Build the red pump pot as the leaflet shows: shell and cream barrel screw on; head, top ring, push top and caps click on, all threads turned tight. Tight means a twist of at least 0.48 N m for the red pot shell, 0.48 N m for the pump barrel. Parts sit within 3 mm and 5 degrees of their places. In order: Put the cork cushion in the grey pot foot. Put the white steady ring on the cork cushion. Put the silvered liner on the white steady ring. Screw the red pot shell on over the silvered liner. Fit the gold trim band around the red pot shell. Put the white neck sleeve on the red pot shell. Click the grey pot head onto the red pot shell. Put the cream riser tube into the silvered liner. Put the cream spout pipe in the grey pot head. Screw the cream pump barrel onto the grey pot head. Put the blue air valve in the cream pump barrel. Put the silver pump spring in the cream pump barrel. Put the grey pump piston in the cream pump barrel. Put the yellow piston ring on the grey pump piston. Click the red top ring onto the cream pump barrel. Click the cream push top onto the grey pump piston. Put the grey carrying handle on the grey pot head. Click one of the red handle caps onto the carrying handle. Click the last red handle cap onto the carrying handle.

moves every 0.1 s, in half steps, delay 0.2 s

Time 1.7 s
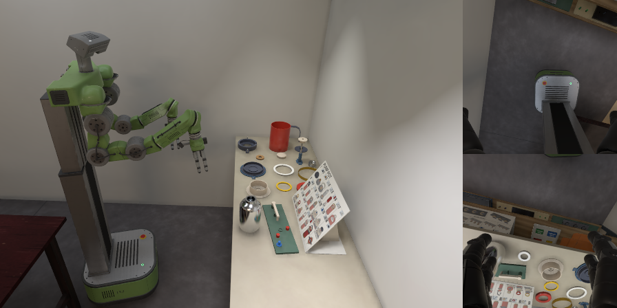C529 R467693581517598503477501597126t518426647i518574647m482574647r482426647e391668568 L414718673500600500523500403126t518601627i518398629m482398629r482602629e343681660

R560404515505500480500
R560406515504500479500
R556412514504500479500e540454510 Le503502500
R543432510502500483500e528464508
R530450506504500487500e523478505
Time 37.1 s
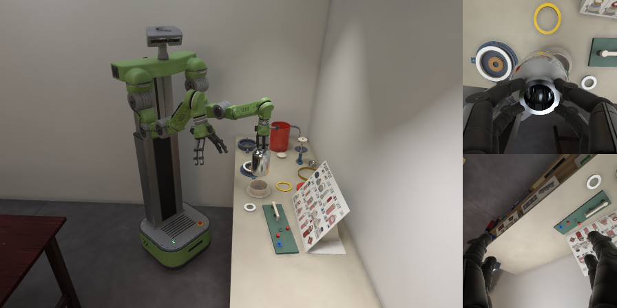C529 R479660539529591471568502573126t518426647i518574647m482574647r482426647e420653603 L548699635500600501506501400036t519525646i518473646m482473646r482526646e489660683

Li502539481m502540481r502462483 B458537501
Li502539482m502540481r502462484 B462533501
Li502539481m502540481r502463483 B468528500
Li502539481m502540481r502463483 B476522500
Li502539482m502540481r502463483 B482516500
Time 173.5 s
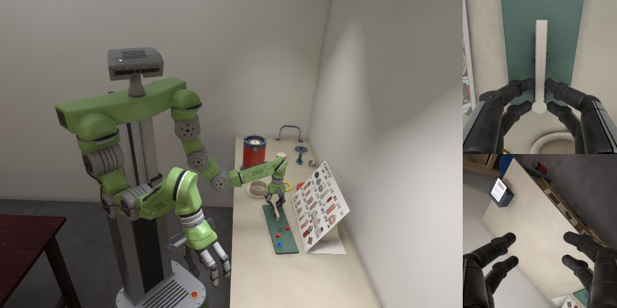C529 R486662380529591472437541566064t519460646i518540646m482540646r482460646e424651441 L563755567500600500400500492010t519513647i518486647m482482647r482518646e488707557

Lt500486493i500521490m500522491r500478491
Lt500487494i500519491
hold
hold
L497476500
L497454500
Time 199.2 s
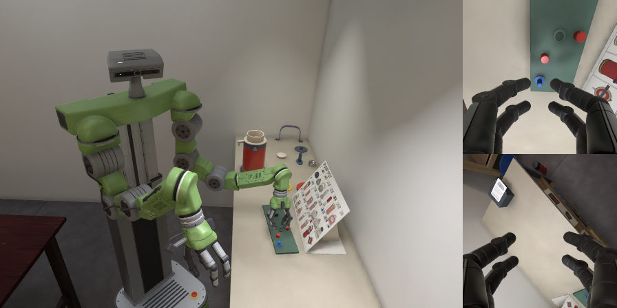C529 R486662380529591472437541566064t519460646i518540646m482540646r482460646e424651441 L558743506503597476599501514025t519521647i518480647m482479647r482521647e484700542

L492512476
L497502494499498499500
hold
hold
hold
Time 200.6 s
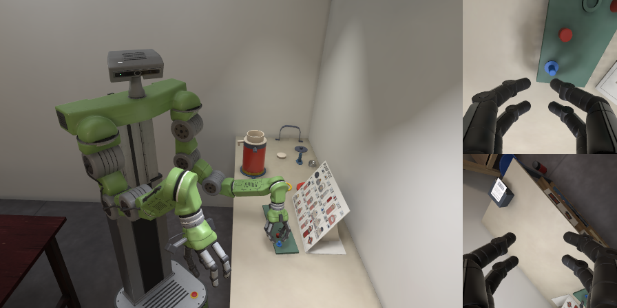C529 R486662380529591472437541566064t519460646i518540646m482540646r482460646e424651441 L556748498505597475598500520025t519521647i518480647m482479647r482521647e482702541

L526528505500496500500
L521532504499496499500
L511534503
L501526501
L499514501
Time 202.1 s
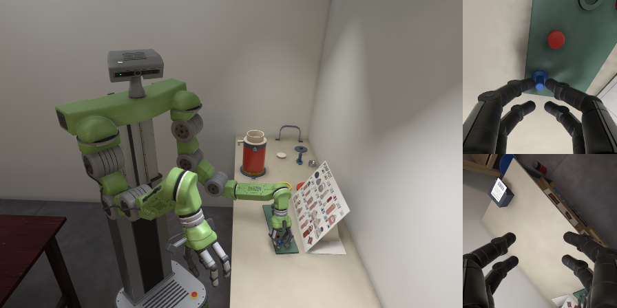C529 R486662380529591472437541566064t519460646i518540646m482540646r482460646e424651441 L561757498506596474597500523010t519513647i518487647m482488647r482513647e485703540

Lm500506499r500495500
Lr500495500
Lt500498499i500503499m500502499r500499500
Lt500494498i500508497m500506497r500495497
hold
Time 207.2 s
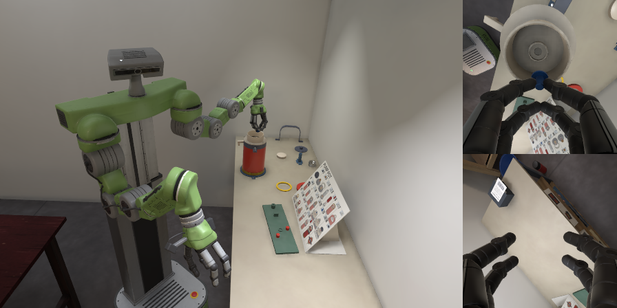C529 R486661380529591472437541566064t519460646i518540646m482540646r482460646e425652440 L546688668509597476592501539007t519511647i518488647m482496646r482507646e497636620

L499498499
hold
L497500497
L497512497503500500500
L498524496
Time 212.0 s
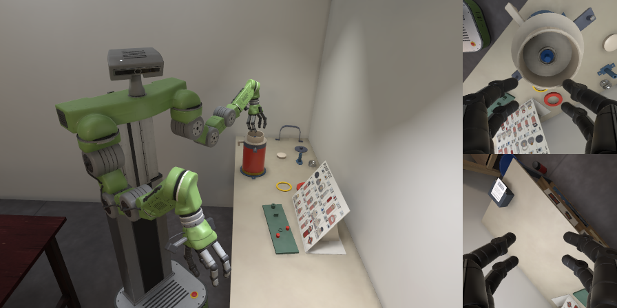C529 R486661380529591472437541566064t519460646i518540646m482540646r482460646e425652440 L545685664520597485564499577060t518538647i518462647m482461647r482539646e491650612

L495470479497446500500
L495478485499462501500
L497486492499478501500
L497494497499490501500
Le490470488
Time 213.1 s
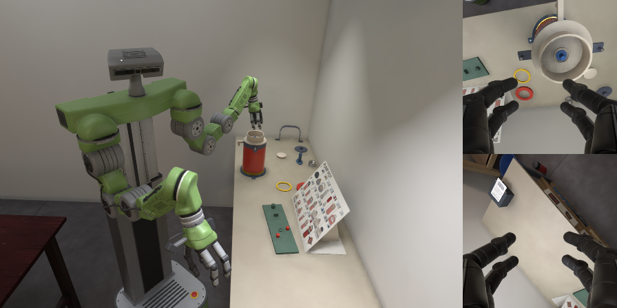C529 R486662380529591472437541566064t519460646i518540646m482540646r482460646e425652440 L544678659524597495521500598060t518538647i518462647m482461647r482539647e490653606

hold
hold
B500501499
B495506495
B488517487
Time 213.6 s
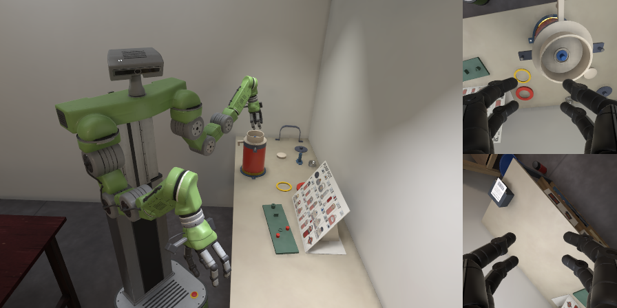C529 R486662380529591472437541566064t519460646i518540646m482540646r482460646e425652440 L544678659524597495521500598060t518538647i518462647m482461647r482539647e490653606

B479529478
L497504511499500499500 B472540470
B467547465
B466550463
B466550463
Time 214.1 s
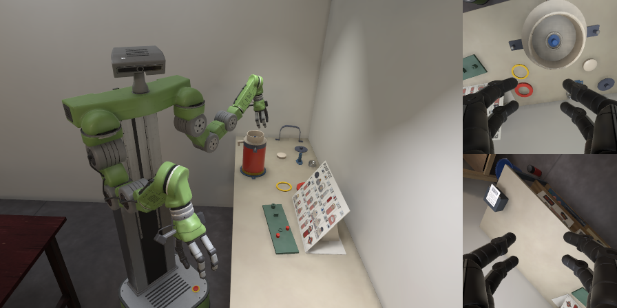C529 R475661393527591469443541571064t519460646i518540646m482540646r482460646e419652459 L556677666524597493529499596060t518538647i518462647m482461647r482539647e498653618

B468546465
B473539470
B480528478
B489516487
B494508493
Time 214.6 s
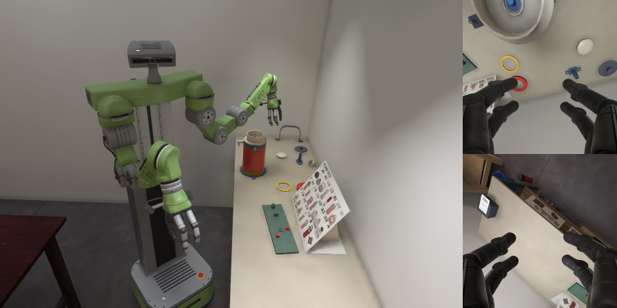C529 R464661413523591466451541577064t519460646i518540646m482540646r482460646e415652483 L576678675523597490540500592060t518538647i518462647m482461647r482539647e512653633

B491509491
B480517483
B469527473
B461535466
B456541461
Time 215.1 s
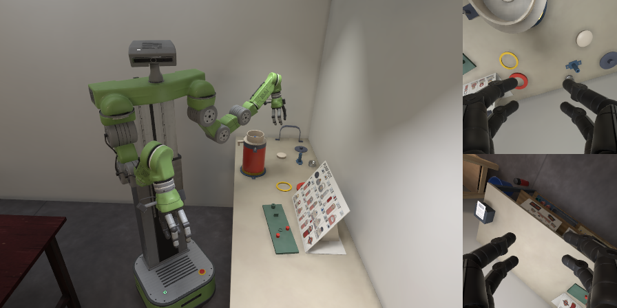C529 R456663418521592466455540580064t519460646i518540646m482540646r482460646e412652495 L582676673523597490545499589060t518538647i518462647m482461647r482539647e517653639

B454542460
B456541461
B461536464
B469529470
B478519480
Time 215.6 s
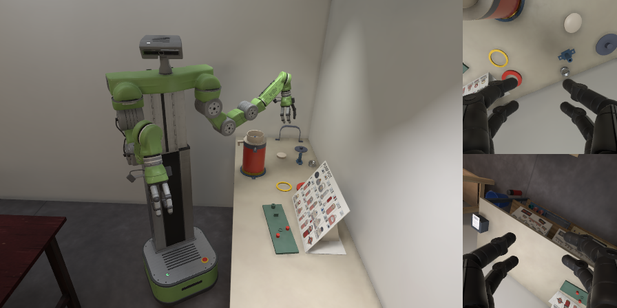C529 R440661448516591462467541585064t519460646i518540646m482540646r482460646e406652526 L599678683521597486557500582060t518538647i518462647m482461647r482539647e529653654

B489509491
B492505494
B485508489
B472516479
B461523471
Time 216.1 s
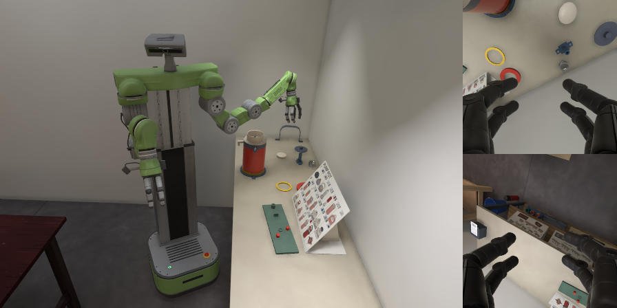C529 R433662455514592462471540587064t519460646i518540646m482540646r482460646e403652537 L604677682520597486561499579060t519538647i518462647m482461647r482539647e533653659

B452528465
B447531462
B446531461
B451529463
B458525468
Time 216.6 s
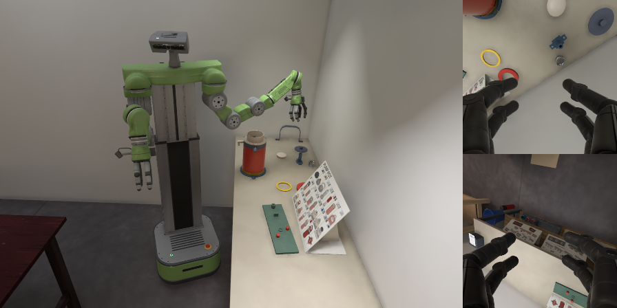C529 R417660486509591460482541589064t519460646i518540646m482540646r482460646e397652568 L615678690518597482570500571060t519538647i518462647m482461647r482539647e541653673

B468519475
B480511485
B490505493
B489503493
B478507485
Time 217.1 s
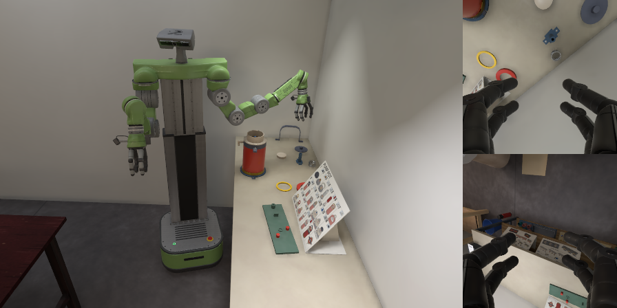C529 R408661503506591459489541591064t519460646i518540646m482540646r482460646e395652587 L622678691517597481575500566060t518538647i518462647m482461647r482539647e546653680

B464512476
B452516468
B444518464
B440520461
B443519462
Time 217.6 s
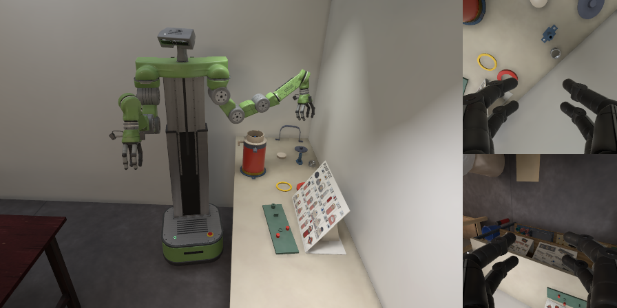C529 R396661525503591459497541591064t519460646i518540646m482540646r482460646e391652611 L625678693515597480581500559060t518538647i518462647m482461647r482539647e550653691

B449517465
B459514472
B471510480
B485505490
hold
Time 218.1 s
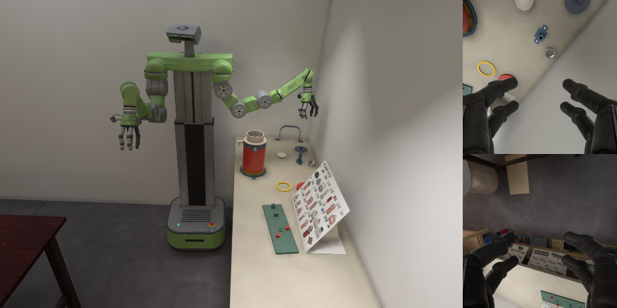C529 R384661556498591459508541591064t519460646i518540646m482540646r482460646e388652641 L631678697513597478587500549060t518538647i518462647m482461647r482539647e555653702

hold
hold
hold
hold
hold
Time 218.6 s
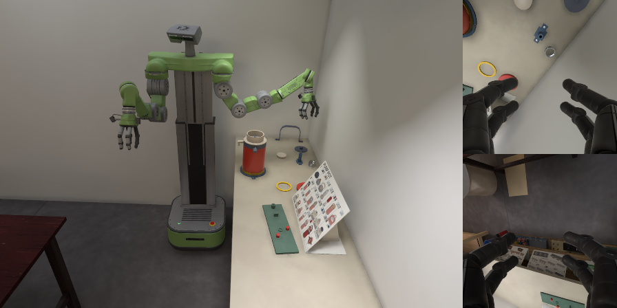C529 R383662556498592460508540591064t519460646i518540646m482540646r482460646e388652642 L631677695513597479587499549060t518538647i518462647m482461647r482539647e556653702

hold
hold
hold
hold
L507498498500488500500
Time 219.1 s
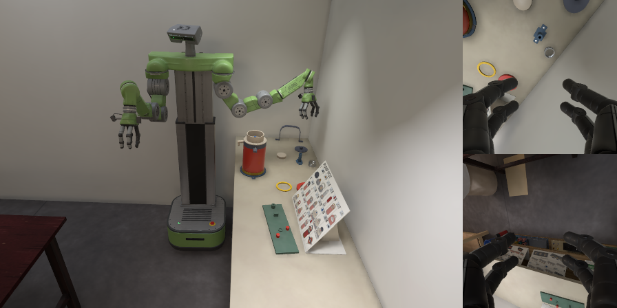C529 R383661557498591460508541591064t519460646i518540646m482540646r482460646e388652642 L631678696513597478587500549060t518538647i518462647m482461647r482539647e556653703

L518500498500472500500
L531502494500456500500e517510488
L539512490499446499500e514506483
L539544488499446499500
L532580489499452499500
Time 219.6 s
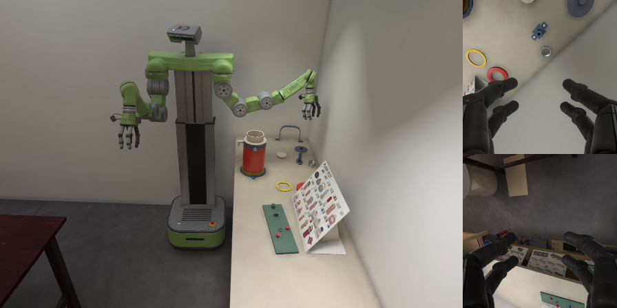C529 R383661557498591459508541591064t519460646i518540646m482540646r482460646e388652642 L638679695518597483570500571060t519538647i518462647m482461647r482538647e559655701

L525602491500462497500
L520610494500470497500
L515612495499476499500
L514610497499476499500
L513610495500478497500
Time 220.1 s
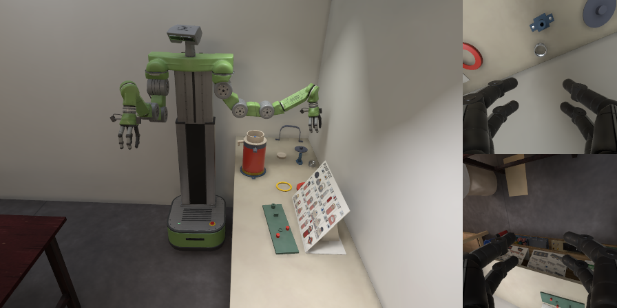C529 R383662556498591460508541591064t519460646i518540646m482540646r482460646e388652642 L645704692522597489544500590060t518538647i518462647m482461647r482538647e559672697

L514610494500478497500
L514610494500478497500
L515608495500476497500
L514606497500478497500
L513600495499480499500
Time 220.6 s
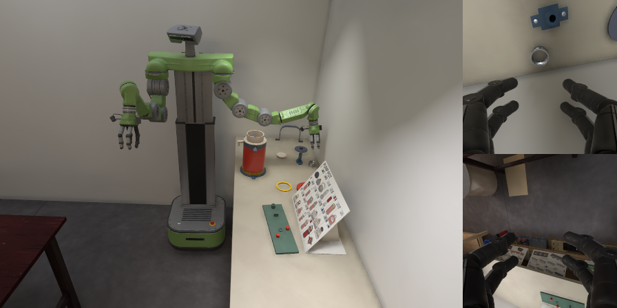C529 R383662556498591460508540591064t519460646i518540646m482540646r482460646e388652642 L649732691524597494524500597060t518538647i518462647m482461647r482538647e557681695

L508578497500484497500
L504552498500488497500
L500526500
hold
hold
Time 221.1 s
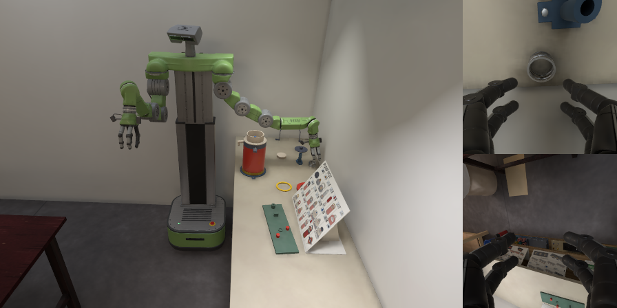C529 R383662556498591460508541591064t519460646i518540646m482540646r482460646e388652642 L652751690525597497512500599060t518538647i518462647m482461647r482538647e559682694

hold
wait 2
L500498503
L500500503
hold
hold
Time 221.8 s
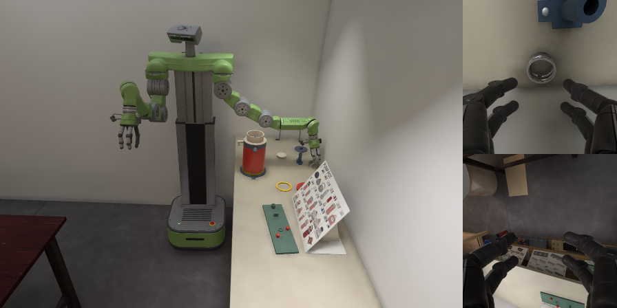C529 R383662556498591460508541591064t519460646i518540646m482540646r482460646e388652642 L652751690526597497512500599060t518538647i518462647m482461647r482538647e559682694

hold
L497514503
L494532503
L494540503501500501500
L497534503
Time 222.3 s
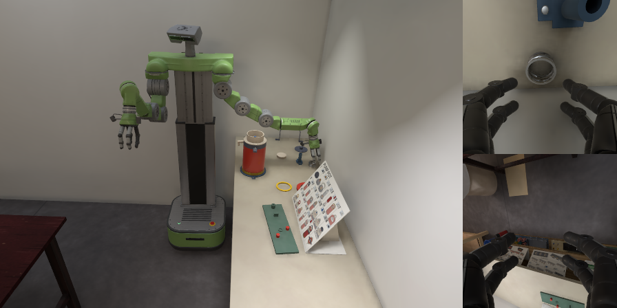C529 R383662557498591460508541591064t519460646i518540646m482540646r482460646e388652642 L652754690526597497512500599060t518538647i518462647m482461647r482538647e560681694

L499518501
L497506503
hold
Lt500497500i500503500m500503500r500497500
Lt500495500i500505500m500505500r500495500
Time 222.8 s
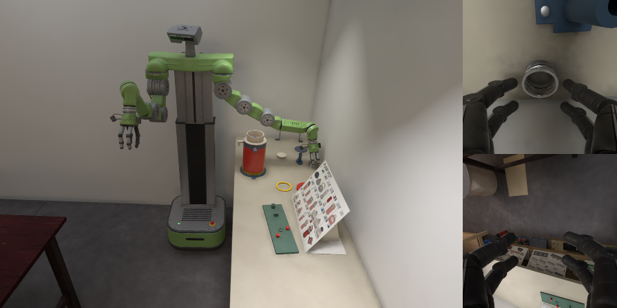C529 R383662556498591460508541591064t519460646i518540646m482540646r482460646e388652642 L652759690525597498512499599060t518538647i518462647m482461647r482538647e561680694

Lt500495500
Lt500495500i500505500m500505500r500495500
Lt500495500i500505500m500505500r500495500
Lt500495500i500505500m500505500r500495500
Lt500495500i500505500m500505500r500495500
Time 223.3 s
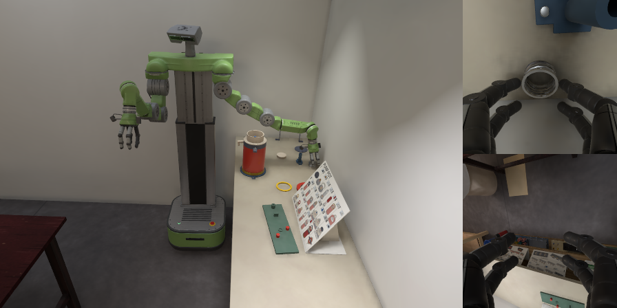C529 R383662556498591460508541591064t519460646i518540646m482540646r482460646e388652642 L652759690525597497512499599048t518532647i518468647m482467647r482533647e561680694

Lt500499500i500501500m500505500r500495500
Lm500506500r500495500
Lt500501500m500506500r500495500
Lm500506500r500495500
Lm500506500r500495500
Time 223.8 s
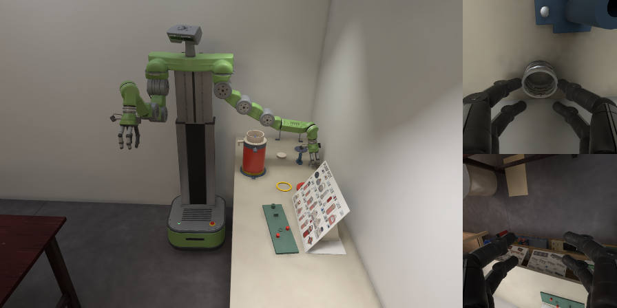C529 R383662557498591460508541591064t519460646i518540646m482540646r482460646e388652642 L652759690525597497512499599046t518530647i518469647m482475647r482525647e561680694

Lm500506500r500495500
Lm500506500r500495500
Lm500506500r500495500
Lm500506500r500495500
Lm500506500r500495500
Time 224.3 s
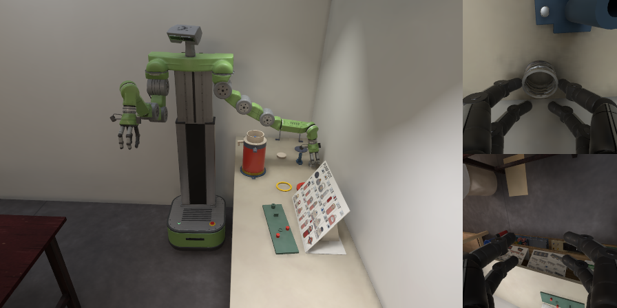C529 R383662557498591460508541591064t519460646i518540646m482540646r482460646e388652642 L652759690525597497512499599046t518531647i518469647m482483647r482518647e561680694

Lm500506500r500495500
Lm500506500r500495500
Lm500506500r500495500
Lm500506500r500495500
Lr500495500
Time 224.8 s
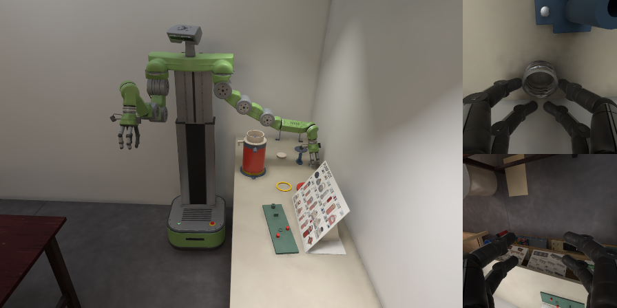C529 R383662557498591460508541591064t519460646i518540646m482540646r482460646e388652642 L652759690525597497512499599046t518531647i518469647m482492647r482512647e561680694

Lr500495500
Lt500497499i500503499m500503498r500498499
Lt500494498i500508498m500508496r500493496
Lt500490497i500513497m500513493r500489494
Lt500490498i500515497m500514493r500487494
hold
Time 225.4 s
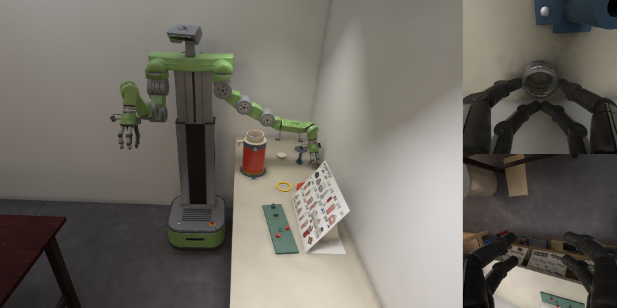C529 R383662557498591460508541591064t519460646i518540646m482540646r482460646e388652642 L652759690525597498512499599044t518529646i518470646m482495647r482508646e561680694

hold
L497476500
L499454501
L499438501
L497430503
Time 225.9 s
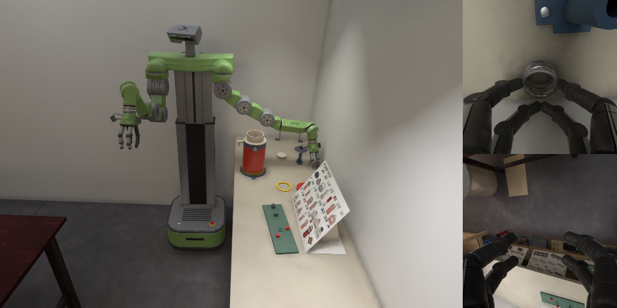C529 R383661557498591460508541591064t519460646i518540646m482540646r482460646e388652642 L652756690525597497512500599042t518529647i518471647m482496646r482507646e560681694

L497416503
L499402501
L499392501
L499388501
L499386501
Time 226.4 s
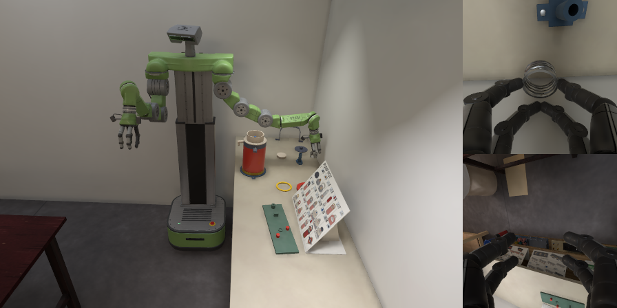C529 R383662557498591460508541591064t519460646i518540646m482540646r482460646e388652642 L652736690526597497512499599042t518529647i518471647m482496646r482507646e559680694

L497386500
L491388492
L484392479499502501500
L471406458499504501500
L456424439501506501500
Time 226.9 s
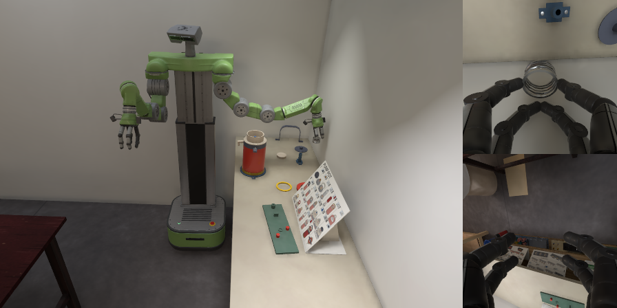C529 R383661557498591459508541591064t519460646i518540646m482540646r482460646e388652642 L651707689526597497512500599042t518529647i518471647m482496646r482507646e562671693

L443450424501508501500
L437472415500510503500
L435488411500510503500
L435496408499510501500
L433500411499510501500
